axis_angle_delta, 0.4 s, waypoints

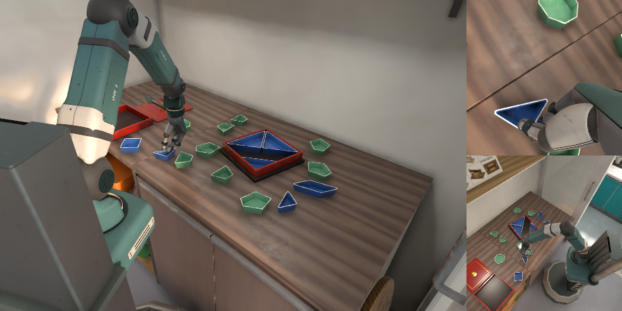R 497 30 51, -58 17 -80, 76 -22 -61, 0, tips 42 45 120, 21 47 122, 5 41 64. Base. Camera -333 -409 640, 81 20 -56, 25 -97 1

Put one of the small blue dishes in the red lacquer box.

position: 0.5 -0.8 -2.9; rotation: -0.06 -0.13 -0.99 2.4; thumb: 0.0 -0.1 0.0; index: 0.0 0.0 0.0; middle: 0.0 0.0 0.0
base: 0.0 0.0 0.0
